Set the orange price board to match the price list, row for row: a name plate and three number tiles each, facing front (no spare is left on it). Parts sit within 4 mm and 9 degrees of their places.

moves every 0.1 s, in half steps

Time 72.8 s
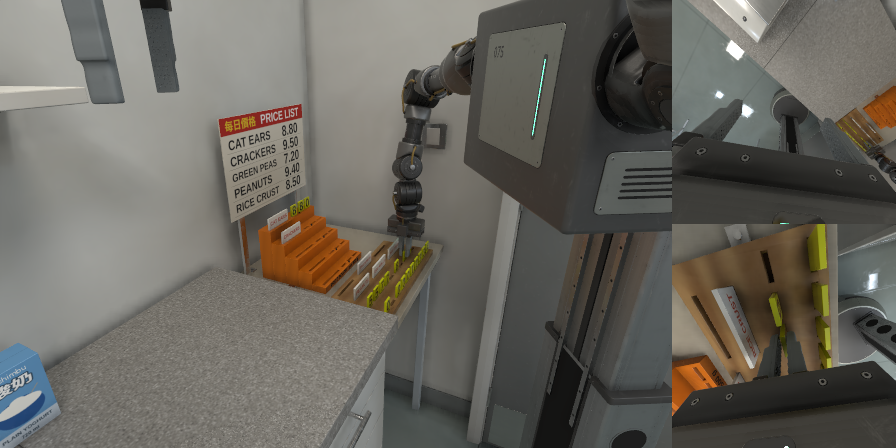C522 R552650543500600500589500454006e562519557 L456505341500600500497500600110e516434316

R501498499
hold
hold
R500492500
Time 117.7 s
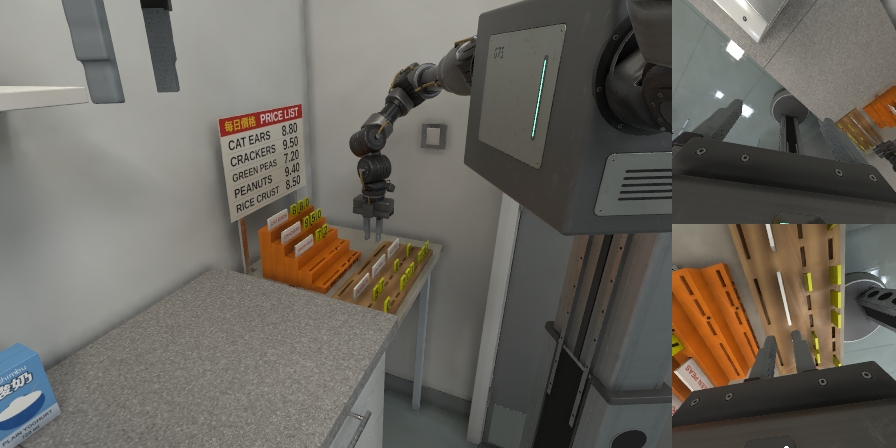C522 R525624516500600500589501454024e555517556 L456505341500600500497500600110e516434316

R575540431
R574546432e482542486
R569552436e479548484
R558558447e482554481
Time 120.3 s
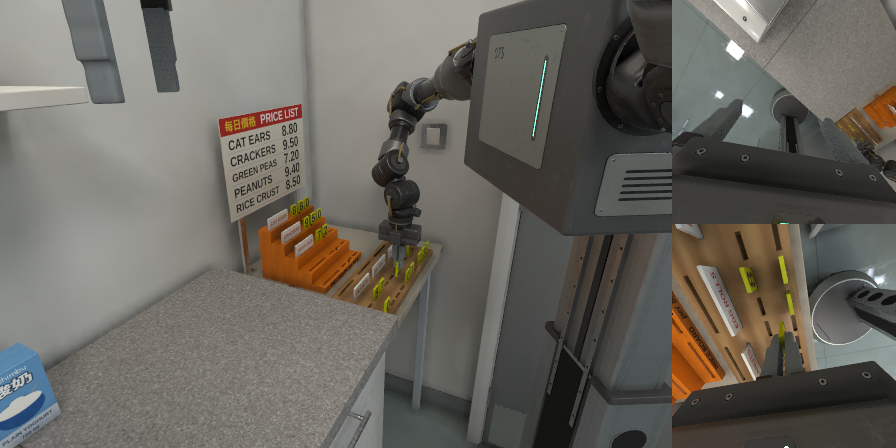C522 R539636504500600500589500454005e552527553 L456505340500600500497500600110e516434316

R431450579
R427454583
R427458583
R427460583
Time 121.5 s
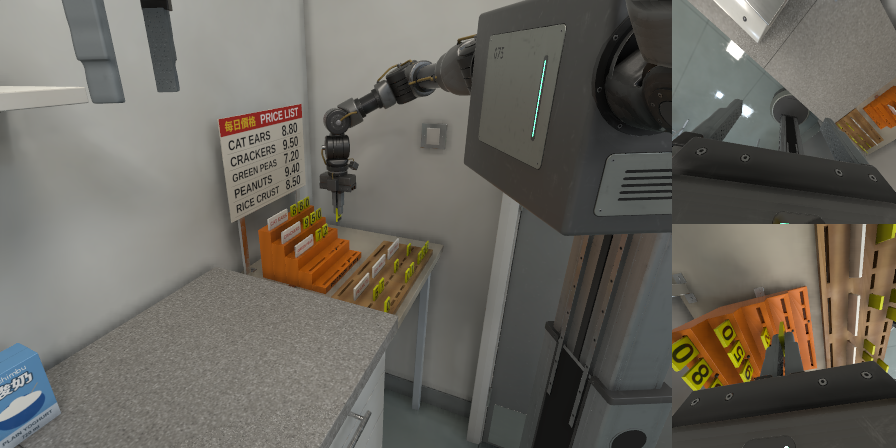C522 R498615554500600499589500454005e548514555 L456505341500600500497500600110e516434316

R460510545
R479530525
R491550511
R498554504
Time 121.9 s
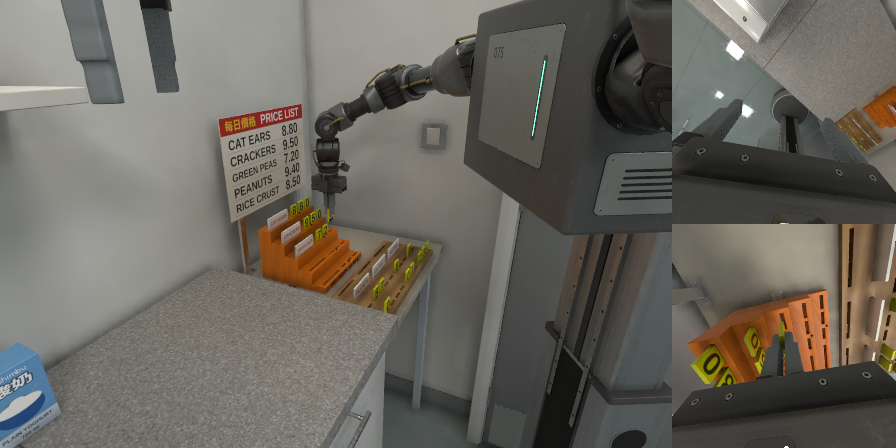C522 R490620562500600500589500454005e541518551 L456505341500600500497500600110e516434316

R503542500
R501524499
hold
hold
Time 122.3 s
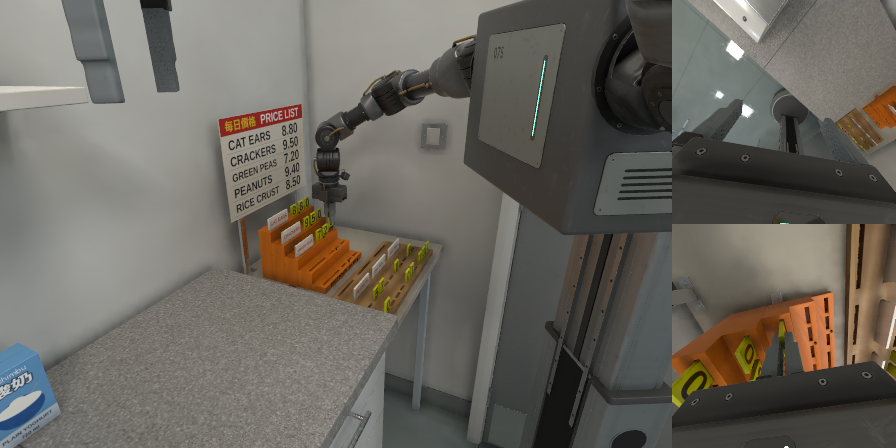C522 R491626562500600500589500454005e539521550 L456505341500600500497500600110e516434316

hold
R500504500
R500512500
R501516499
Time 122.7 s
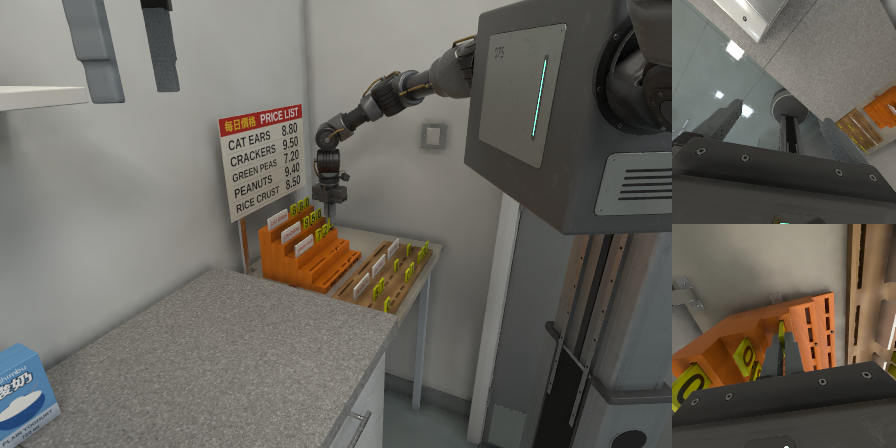C522 R491628562500600500589500454005e539522550 L456505341500600500497500600110e516434316

R500516500
R499516499
R500514497
R501508499
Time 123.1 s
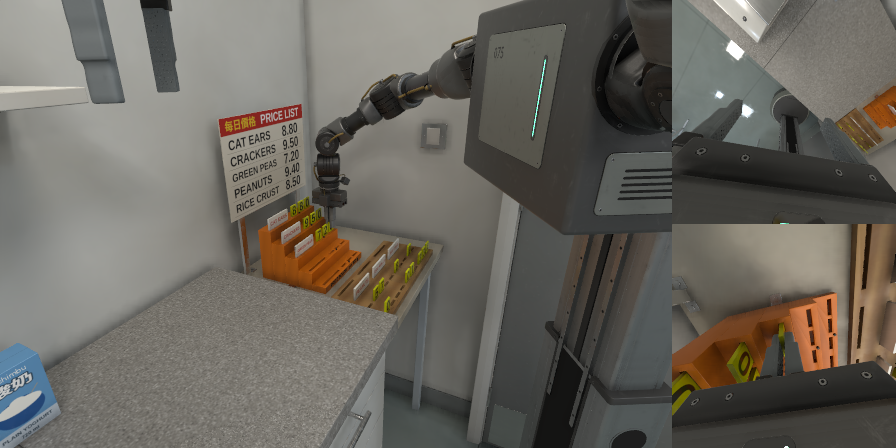C522 R491631562500600500589501454005e538524549 L456505341500600500497500600110e516434316

hold
hold
R500502500500500500519
hold
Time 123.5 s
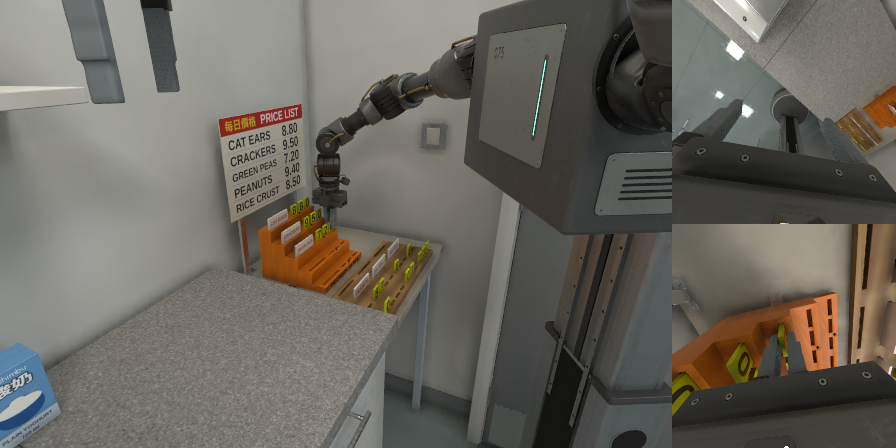C522 R491631562499600500589501454017e538524549 L456505341500600500497500600110e516434316

hold
hold
R501490499
R501474499
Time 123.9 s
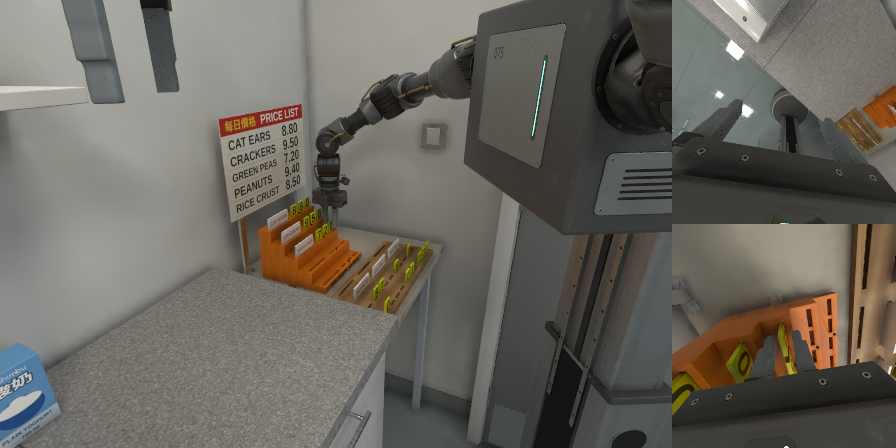C522 R491630562499600500589501454024e538524549 L456505341500600500497500600110e516434316

R501458499
R502448496
R508452479
R518464451
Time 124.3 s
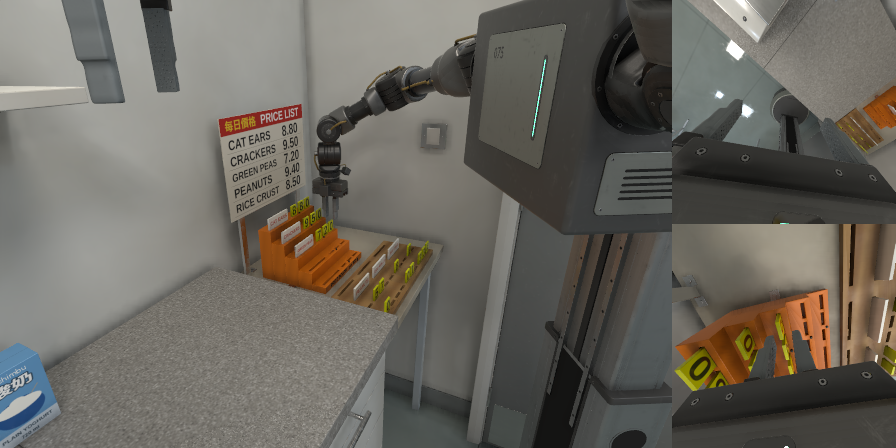C522 R491620559499600501589501454024e542518552 L456505341500600500497500600110e516434316

R527482423
R535496402
R539508394
R539514391
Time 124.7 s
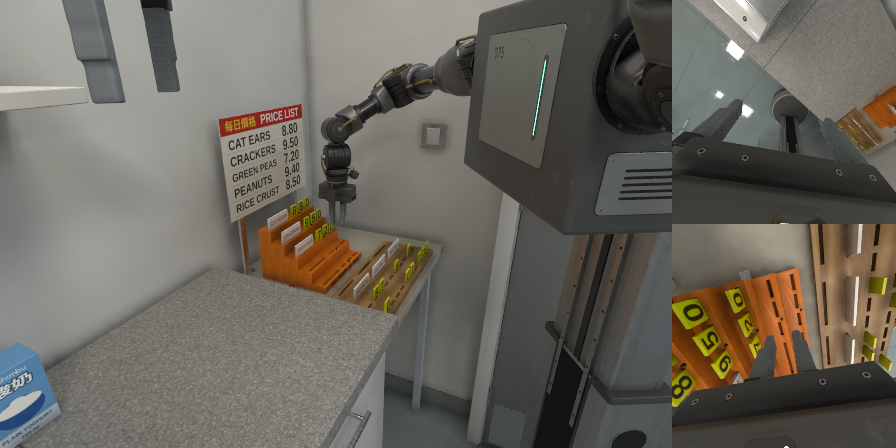C522 R498620540499600501589501454024e547517554 L456505341500600500497500600110e516434316

R540520393
R539524394
R537530395e474522486
R538534397
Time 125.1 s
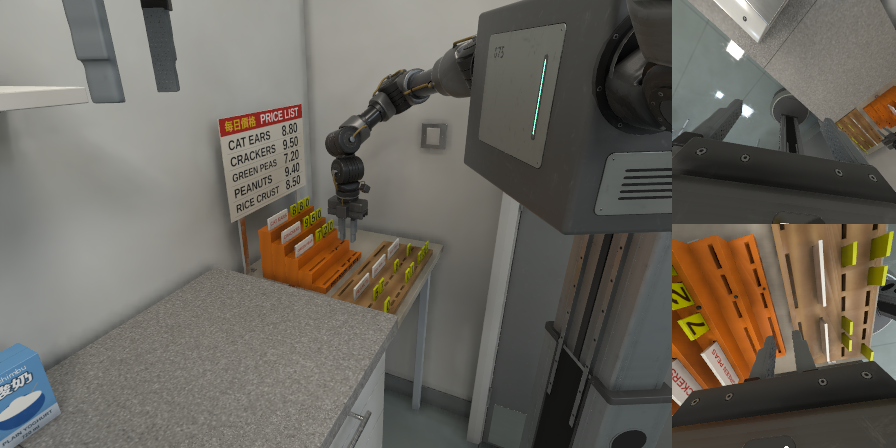C522 R505625520499600501589501454024e544521552 L456505341500600500497500600110e516434316

R536538400
R537544401
R532552411
R526560428
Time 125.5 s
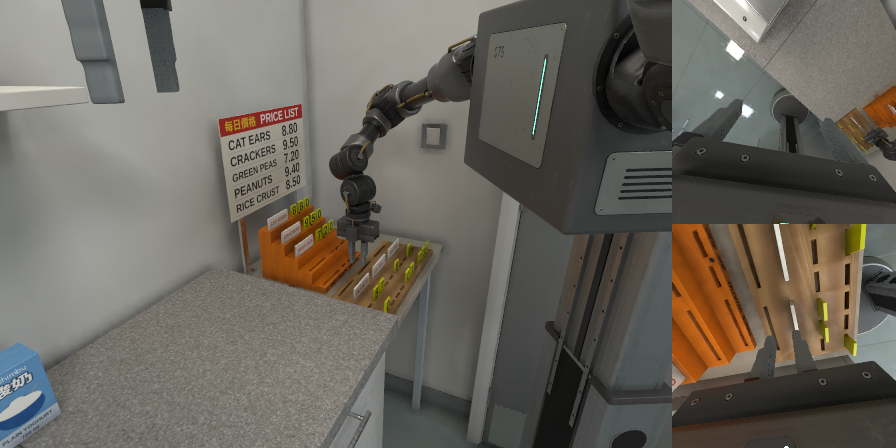C522 R511633501499600501589501454024e536530546 L456505340500600500497500600110e516434316

R518566451
R508566479
R503558494
R501540501
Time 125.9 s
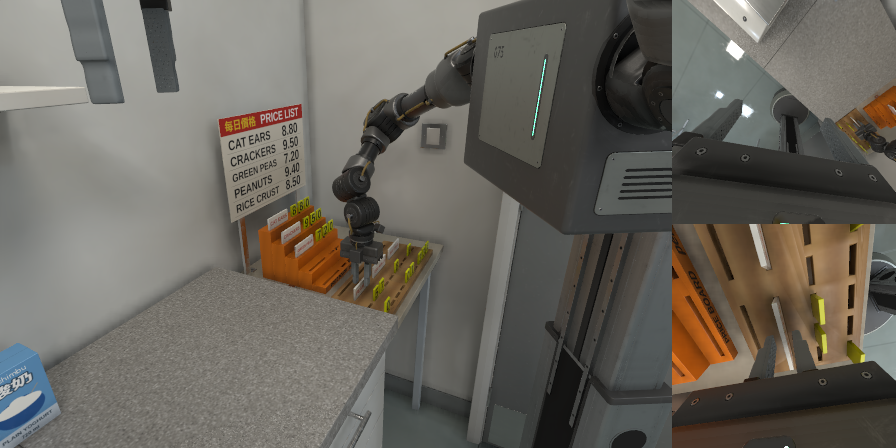C522 R513648494500600500589501454024e533540540 L456505341500600500497500600110e516434316

R500522500
R500510500
hold
hold
R500498500
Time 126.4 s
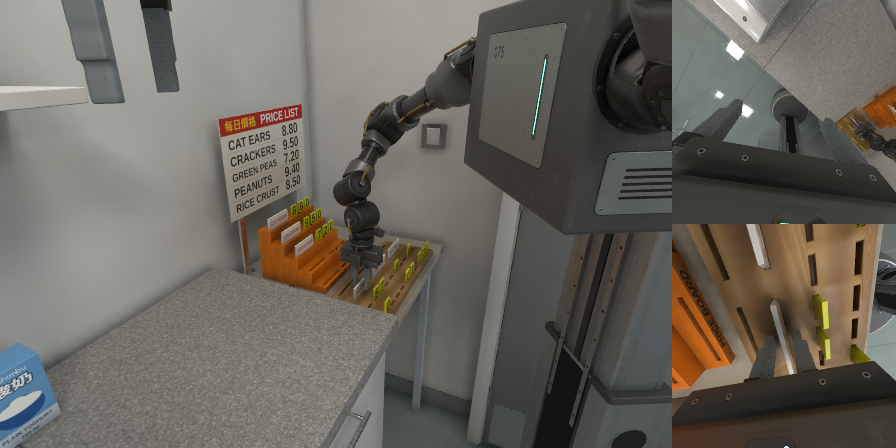C522 R513650494500600500589501454024e533542539 L456505340500600500497500600110e516434316

R500498500500500500476
hold
hold
R500500500
hold
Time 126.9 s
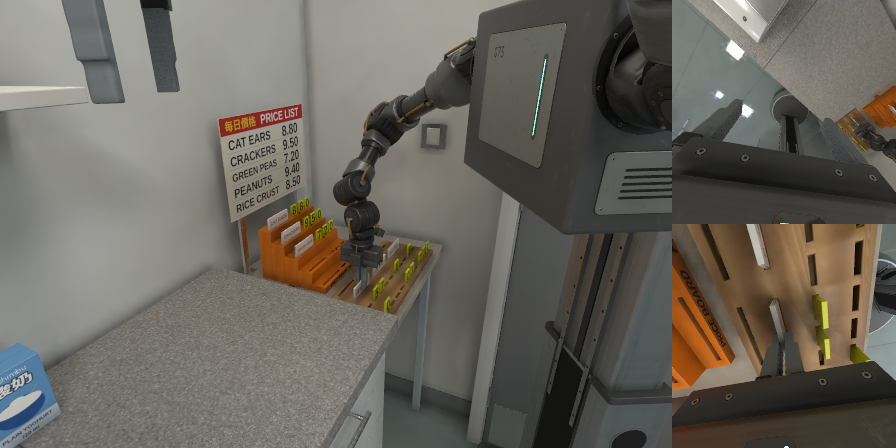C522 R513650494500600500589500454005e533542540 L456505341500600500497500600110e516434316

hold
R500492500
R500478500
R497460503
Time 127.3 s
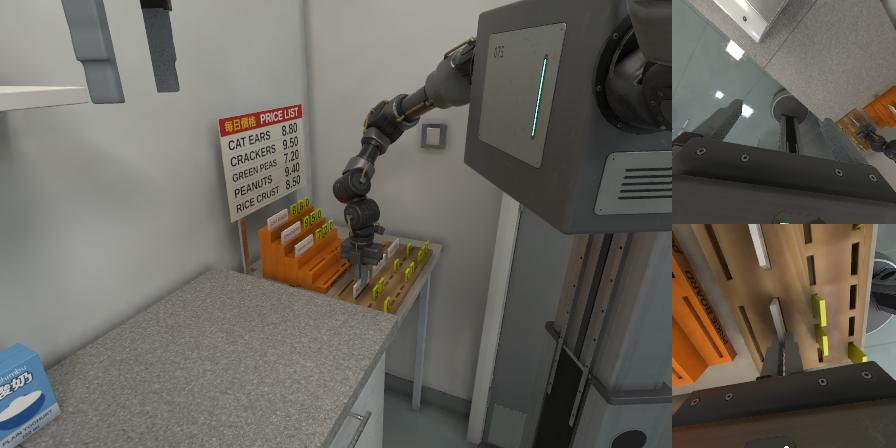C522 R513647494500600500589500454005e533541540 L456505341500600500497500600110e516434316

R494444505
R481438515e495458518
R456440532e494454517
R434448547e494456514
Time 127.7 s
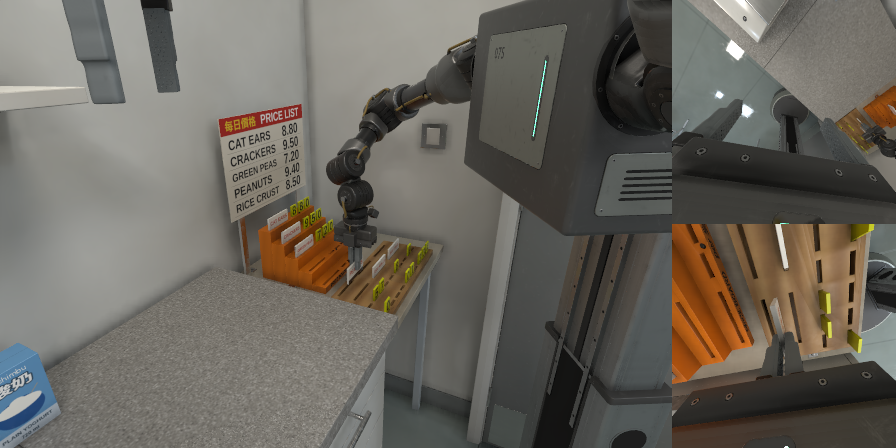C522 R509636498499600500589501454005e533533544 L456505340500600500497500600110e516434316

R423456555e493462510
R418468559e488468505
R415474561e486478499
R421486559e483488494
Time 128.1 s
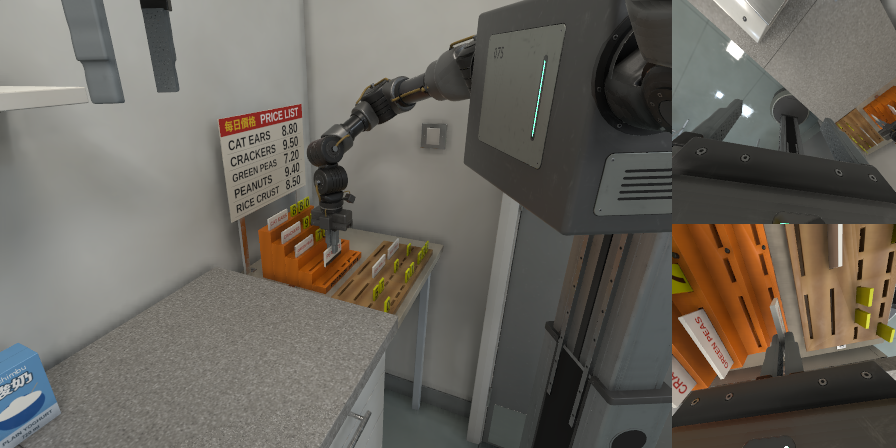C522 R491628511500600500589500454005e531526545 L456505341500600500497500600110e516434316

R430498551
R446514539
R466528523
R485534511
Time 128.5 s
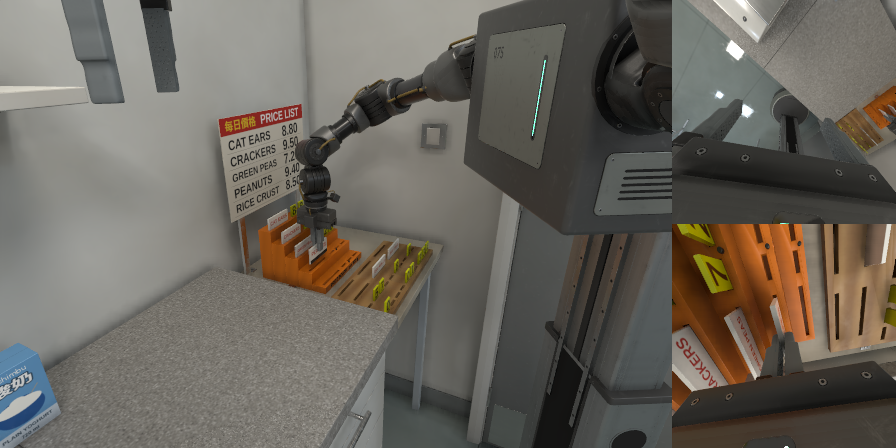C522 R481632519500600500589500454005e527527542 L456505341500600500497500600110e516434316

R497528503
R500518500
hold
hold
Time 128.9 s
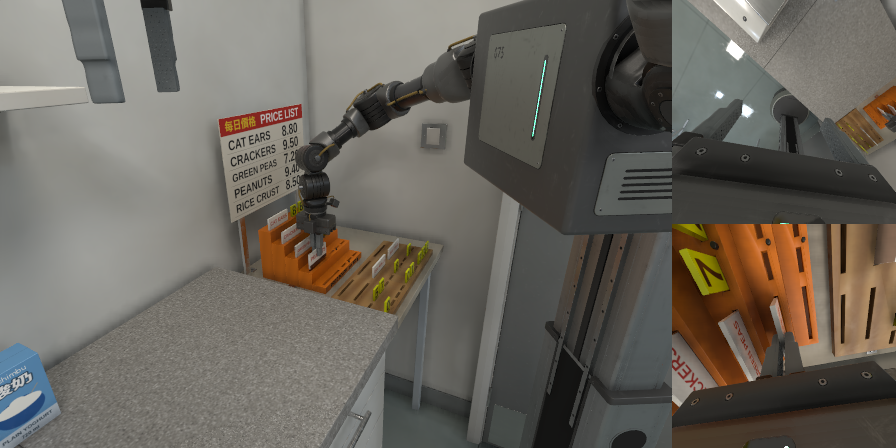C522 R481635519500600500589501454005e526530540 L456505341500600500497500600110e516434316

hold
R500504500
R500510500
R501516499
R501518499
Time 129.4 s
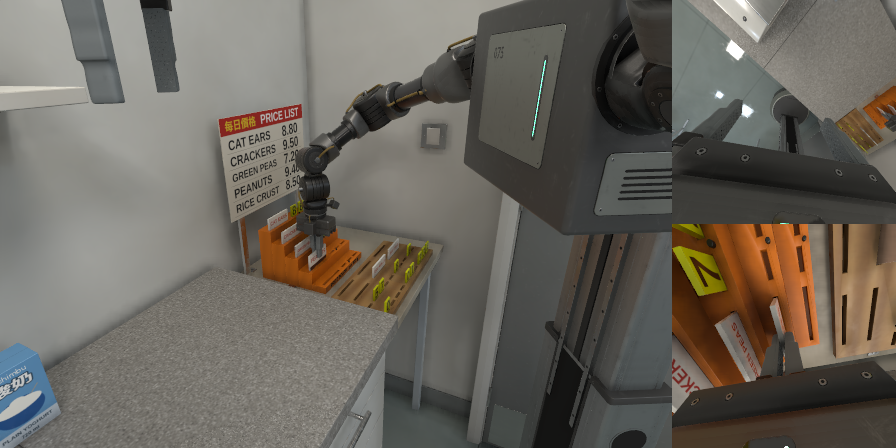C522 R481637519500600500589500454005e525531540 L456505341500600500497500600110e516434316

R500516500
R500514500
R500508500
hold
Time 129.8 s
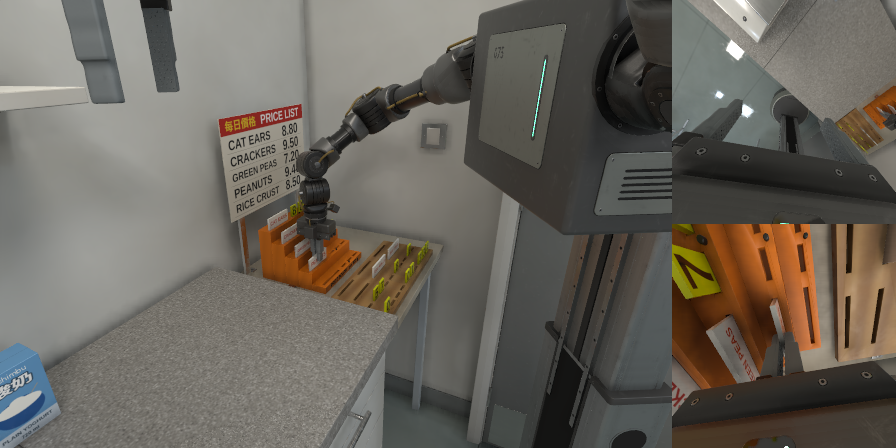C522 R481640519500600500589501454005e525532539 L456505340500600500497500600110e516434316

hold
hold
R500502500499500501519
hold
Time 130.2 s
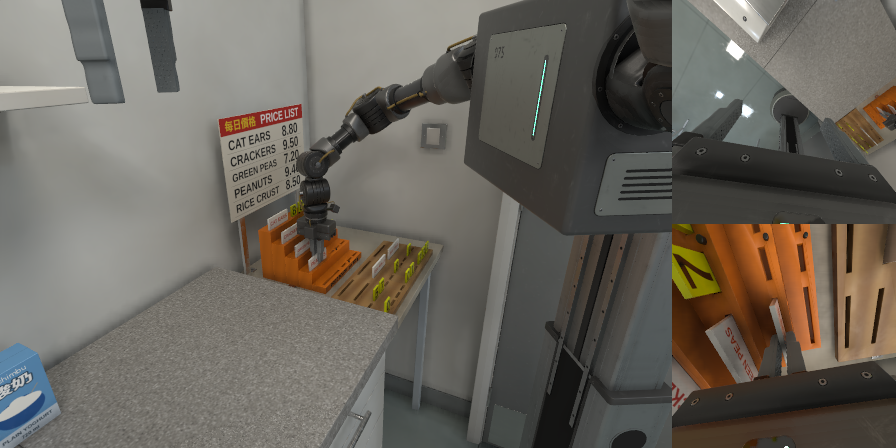C522 R481640519499600500589501454016e525532539 L456505340500600500497500600110e516434316

hold
hold
R501496499
R501484499
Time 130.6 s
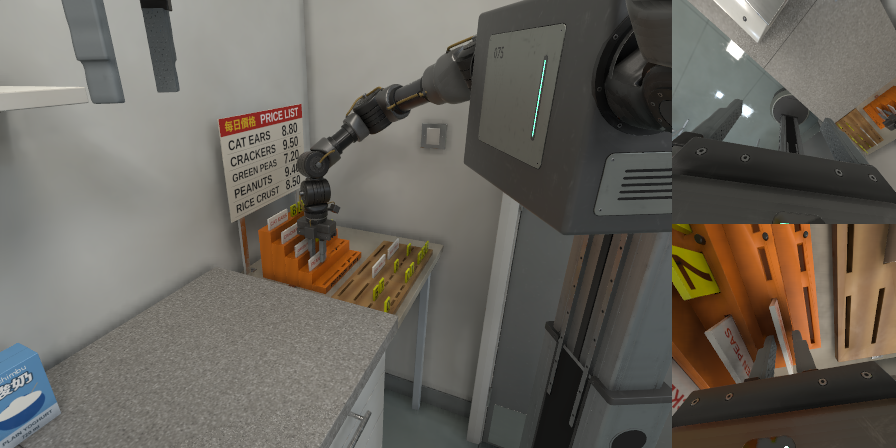C522 R481640519499600500589501454024e525532539 L456505341500600500497500600110e516434316

R500468500
R501452501
R508448503
R532454514
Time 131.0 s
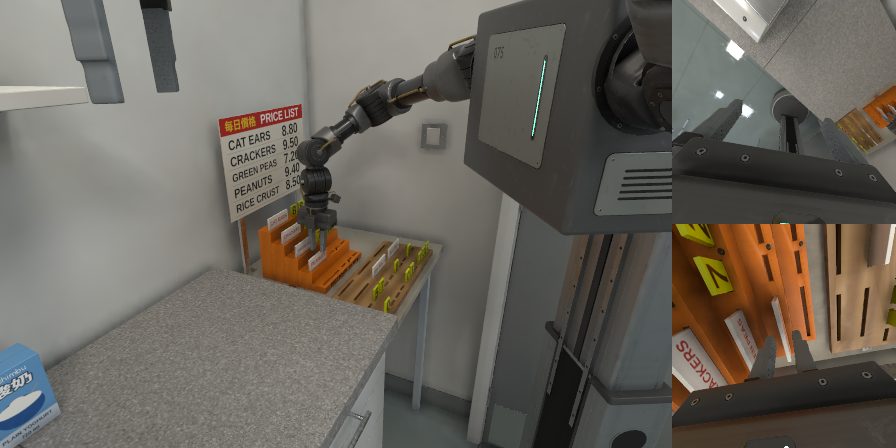C522 R482630519499600500589501454024e527528542 L456505341500600500497500600110e516434316

R560464529
R586478541
R599488545
R604496548
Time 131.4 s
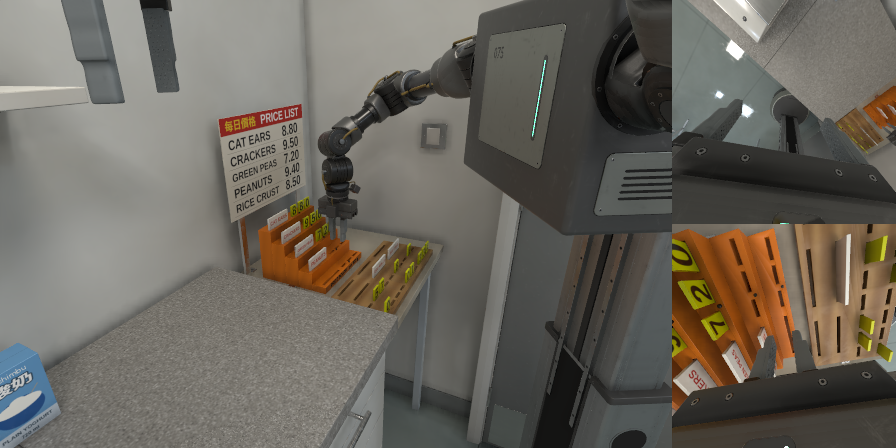C522 R497626526499600500589501454024e541521551 L456505341500600500497500600110e516434316

R604500548
R603504547
R603506547
R603510547
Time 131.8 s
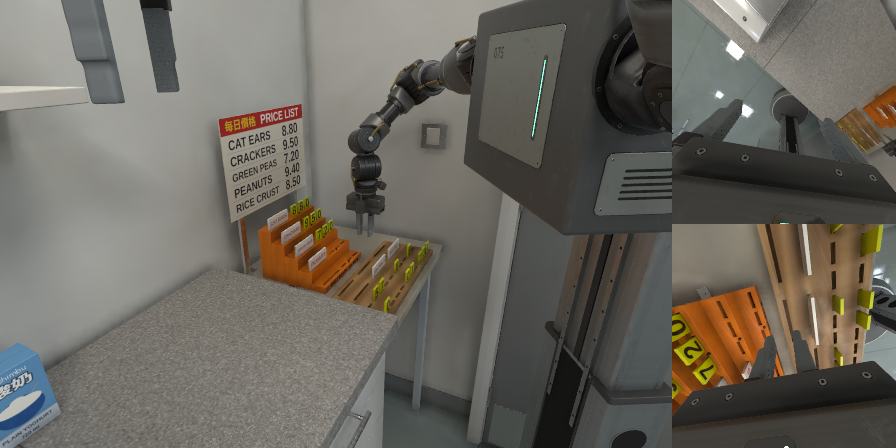C522 R521627536499600500589501454024e558514557 L456505340500600500497500600110e516434316

R603514547
R603518547
R601522548
R597528547
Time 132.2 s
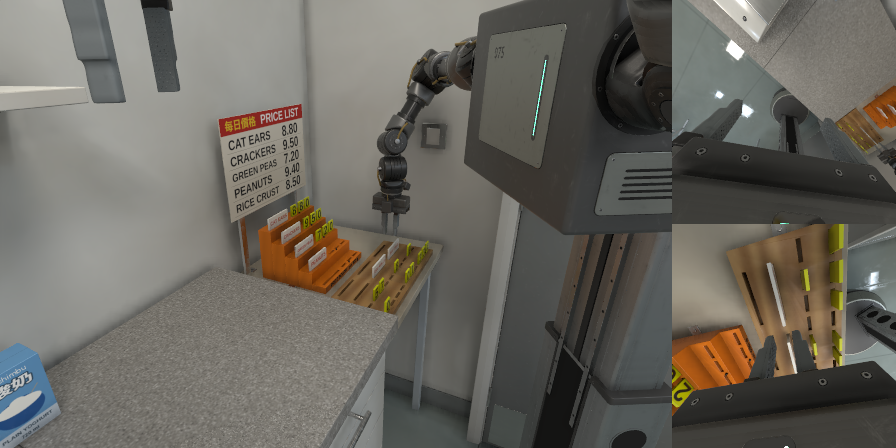C522 R542631545499600500589501454024e570508559 L456505341500600500497500600110e516434316

R594536544
R575544534
R557552527
R531560513
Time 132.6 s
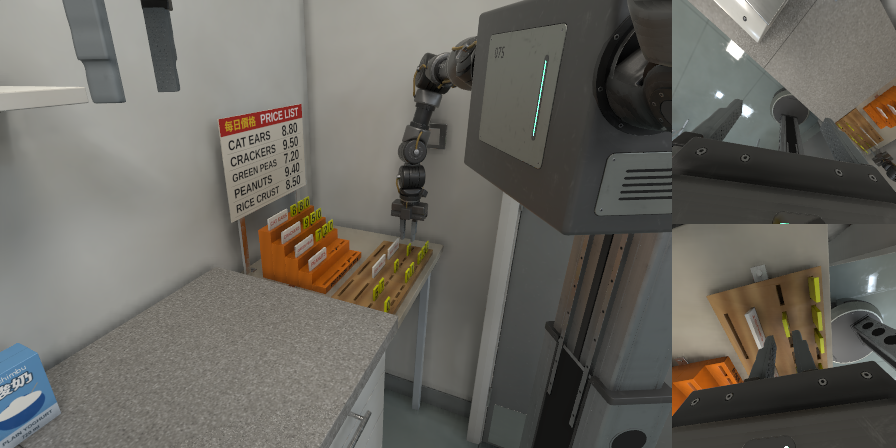C522 R557641552499600500589501454024e571509559 L456505341500600500497500600110e516434316

R513560505
R500548500
R499530499
R499514499
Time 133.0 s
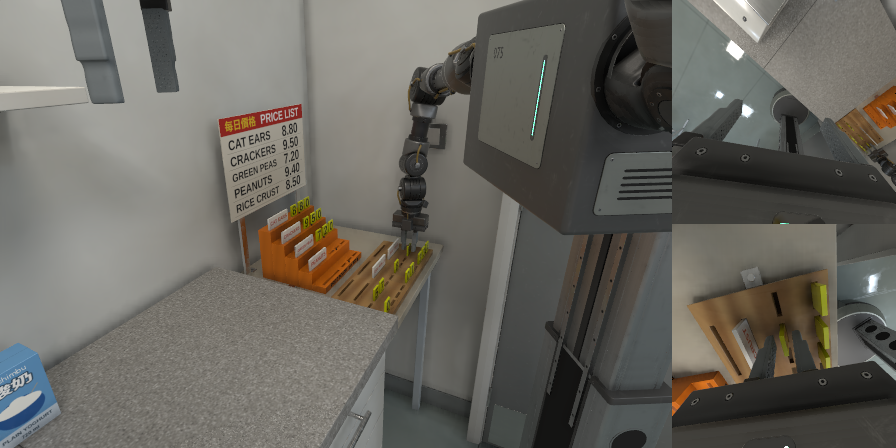C522 R557650552499600500589501454024e567517558 L456505341500600500497500600110e516434316

hold
hold
hold
R500498500500500500476
hold
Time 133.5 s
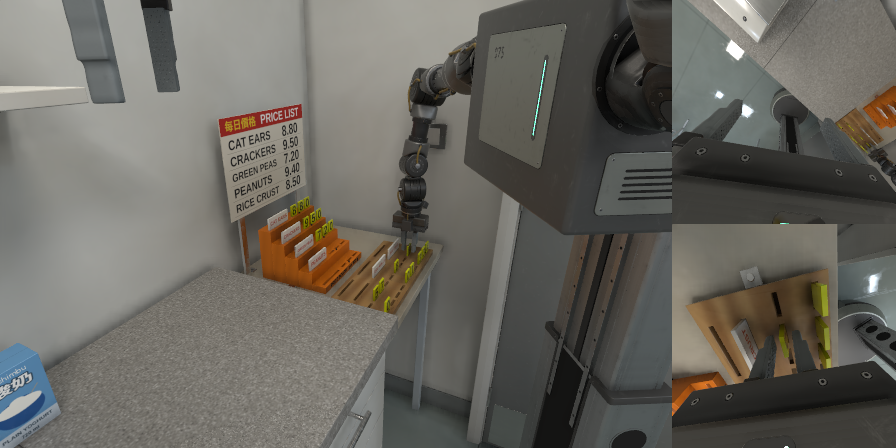C522 R557650552499600500589501454024e567518558 L456505341500600500497500600110e516434316

hold
hold
hold
hold
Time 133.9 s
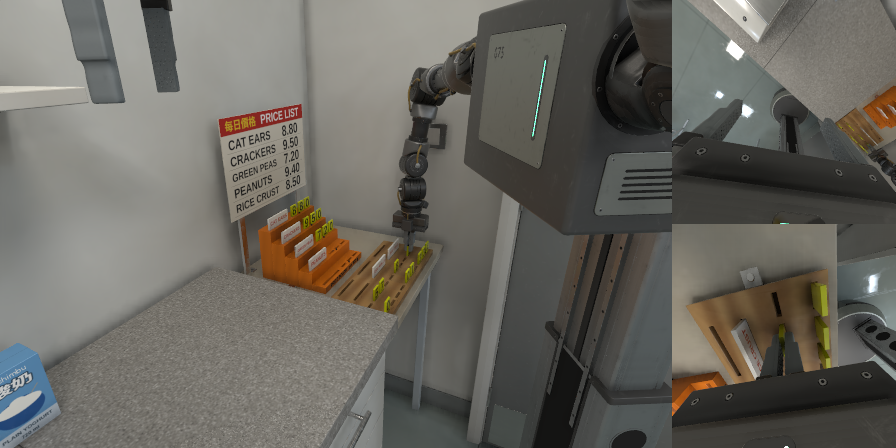C522 R557650552499600500589501454005e567518558 L456505341500600500497500600110e516434316

R500498500
R500482500
R499464499
R490440498
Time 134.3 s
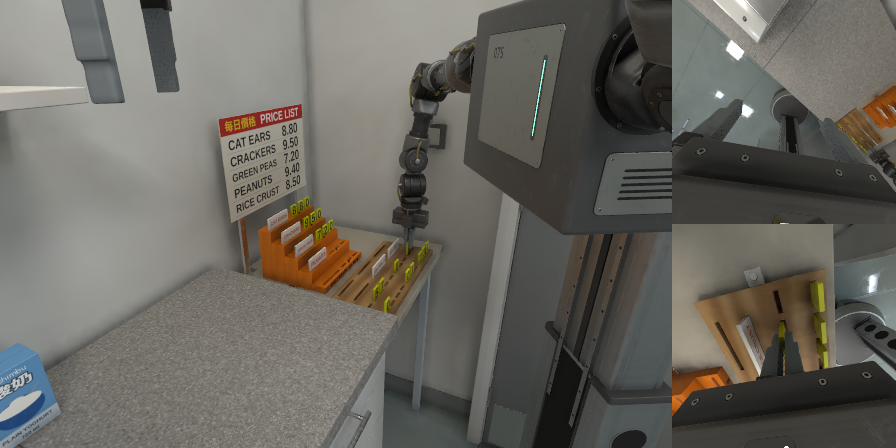C522 R557645552499600500589501454005e568515558 L456505341500600500497500600110e516434316

R478428493
R445428488
R416438479
R396452476
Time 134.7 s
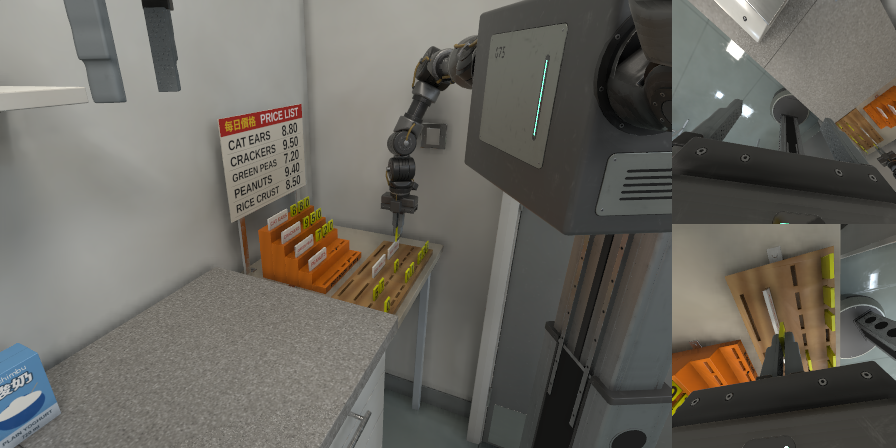C522 R547632550498600500589501454005e572506559 L456505340500600500497500600110e516434316

R392464474
R389472474
R386478474
R386484474e431534487
